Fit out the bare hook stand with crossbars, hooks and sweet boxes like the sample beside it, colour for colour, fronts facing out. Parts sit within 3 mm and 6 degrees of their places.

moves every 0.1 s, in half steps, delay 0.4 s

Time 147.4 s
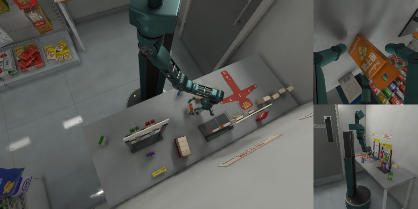C569 R592790352430571491430429491085t500449653i544526653m456526653e557732376

Rt500502499i497498499m503499499
Rt500505498i493496498m507496498
Rt500506499i491495498m509495498
Rt500507499i491495498
hold
hold
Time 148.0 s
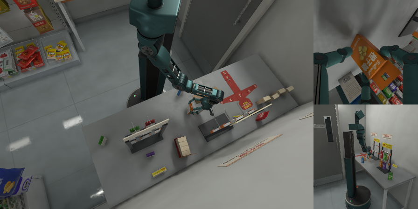C569 R592790352430571491430429491064t500461652i535520653m465520652e557732376

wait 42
R500490500
R500478500
R500456500
R500440500500498500500
R504440501500486500500
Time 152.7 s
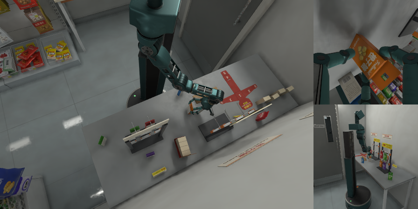C569 R592790352430571491430429491057t500468651i534520652m466520652e557732376

R510454503500472500500
R514472502500462500500
R518486504498460499500
R520494504498460499500
R522498505500460500500
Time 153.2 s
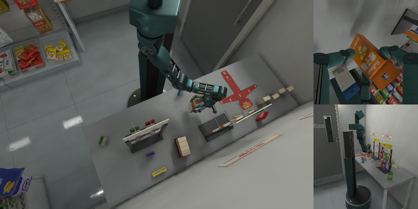C569 R592778352431571486430430486057t500468651i534520652m466520652e557732377

R524500504500460500500
R526500504500460500500
R529500507500460500500
R531500508500460500500
R535502509498460499500
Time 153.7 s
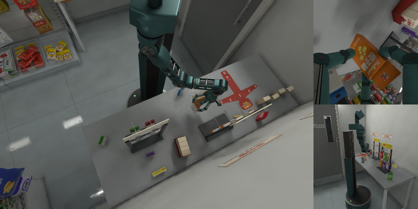C569 R598775352441571463439430463057t500468651i534520652m466520652e558733381

R539502509498460499500
R541500509500460500500
R542500507500460500500
R542502505500460500500
R541502503500460500500
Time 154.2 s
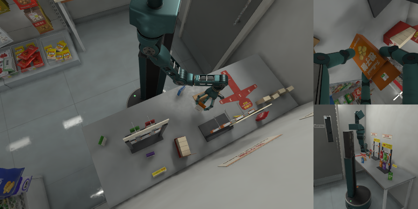C569 R607775354458571443456430444057t500468651i534520652m466520652e558733385

R537502502501460498500
R534502500501460498500
R531502502500460500500
R531502502500458500500
R528502503500458500500
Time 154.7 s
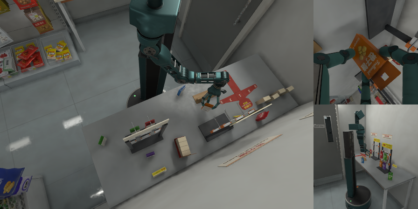C569 R618776355481571432478429432057t500468651i534520652m466520652e560732388

R529502501499460502500
R529502501499460502500
R530502497500460500500
R532502492500460500500
R535502482499462502500
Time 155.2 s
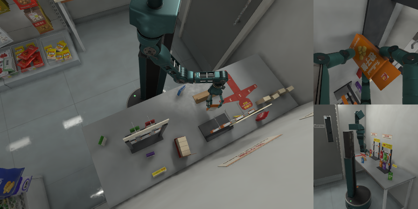C569 R627776355506571430504430429057t500468651i534520652m466520652e559733388

R535500471499472502500
R531500464500482500500
R517500474
R506500489
hold
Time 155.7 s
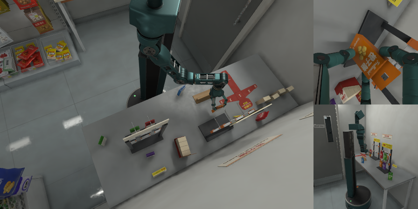C569 R636777353529571436529430435057t500468651i534520652m466520652e559732387

hold
hold
hold
hold
hold
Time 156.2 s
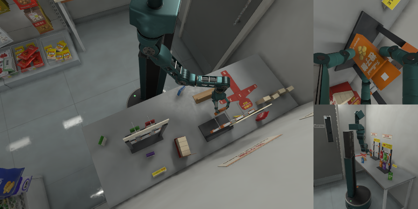C569 R639777349532571437532430437057t500468651i534520652m466520652e562730384

R502498492500498500500
R505496485497498501500
R509496480
R511500480
R512504475
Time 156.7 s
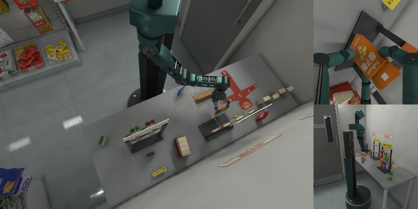C569 R639777349532571437532430437057t500468651i534520652m466520652e562730384

R516508471
R514508469
R516504470
R514502471
R513502473
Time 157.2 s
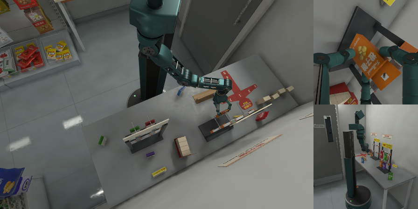C569 R642777343532571437533429438057t500468651i534520652m466520652e564728382

R507504484
R504504495
R500504500
hold
hold
